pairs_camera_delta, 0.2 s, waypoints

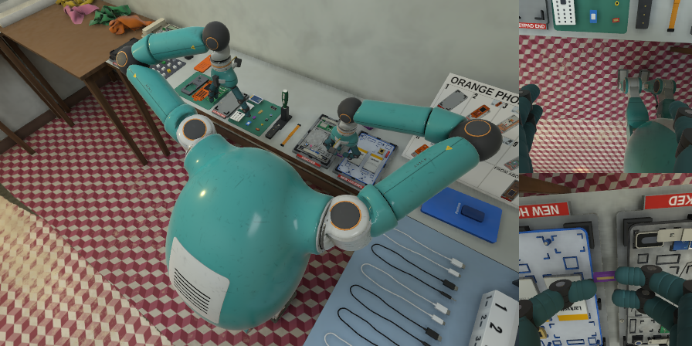R 290 -68 994, 13 47 87, -80 -47 38, 14, tips 0 -17 129, 12 16 130, -12 13 130. L -99 -229 928, 7 57 82, 80 46 -38, 126, tips 0 75 145, 12 -74 147, -12 -74 147. Base. Camera 827, -6 -56 -82

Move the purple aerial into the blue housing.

R: position x=+34 y=+19 z=-16 rotation rx=-0.4 ry=+0.1 rz=+0.6 grip=-3 thumb thumb_x=+0 thumb_y=+2 thumb_z=-1 index index_x=+0 index_y=-3 index_z=-1 middle middle_x=+0 middle_y=+0 middle_z=+0 | L: position x=+0 y=+0 z=+0 rotation rx=+0.0 ry=+0.0 rz=+0.0 | base forward=+0 left=+0 turn_left=+0.0
